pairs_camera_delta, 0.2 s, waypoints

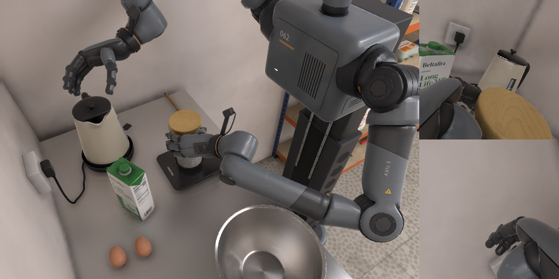R -275 -120 687, -11 96 -25, -99 -9 10, 78, tips 17 -1 123, 28 94 125, 6 94 124, -17 94 121. L -70 -15 914, -25 -25 94, 95 -26 18, 91, tips 16 8 123, 29 -101 125, 6 -98 125, -17 -97 121. Camera 830, -1 -68 -73

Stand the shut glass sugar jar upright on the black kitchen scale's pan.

R: position x=+1 y=-1 z=+0 thumb thumb_x=+0 thumb_y=+1 thumb_z=+1 index index_x=+0 index_y=+0 index_z=+0 middle middle_x=+0 middle_y=+0 middle_z=+0 ring ring_x=+0 ring_y=+0 ring_z=+0 | L: position x=+1 y=+0 z=-1 rotation rx=+0.2 ry=-0.1 rz=+0.0 grip=-15 thumb thumb_x=+8 thumb_y=-41 thumb_z=+2 index index_x=-1 index_y=+22 index_z=+4 middle middle_x=-1 middle_y=+15 middle_z=-1 ring ring_x=+0 ring_y=+0 ring_z=+0
